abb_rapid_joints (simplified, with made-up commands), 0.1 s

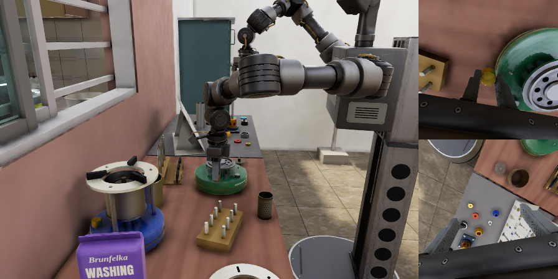R joints 141 11 -131 104 -50 41 -142, 500 -132 353, 0 0 -100, 62 78 0, 110. L joints 96 41 -113 99 -71 1 -28, 522 319 95, 1 0 -100, 6 -100 0, 26. Torso joints 659. Base. Camera 299 1251 542, 24 -92 -31, -97 -26 0
T_ROB_R: MoveAbsJ [140.6,10.9,-131.3,104.1,-49.8,41.2,-142.0], v10, fine, tool0;
T_ROB_R: g_MoveTo 110.0;
T_ROB_L: MoveAbsJ [96.4,40.9,-112.8,99.5,-70.6,1.5,-28.5], v10, fine, tool0;
T_ROB_L: g_MoveTo 26.5;
Set_torso [658.7];
Set_base [0.0,0.0,0.0];

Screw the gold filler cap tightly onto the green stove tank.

T_ROB_R: MoveAbsJ [140.6,11.0,-131.4,104.2,-49.7,41.0,-142.0], v10, fine, tool0;
T_ROB_L: MoveAbsJ [99.2,37.8,-114.4,108.5,-69.9,1.3,-14.8], v400, fine, tool0;
T_ROB_L: g_MoveTo 22.6;
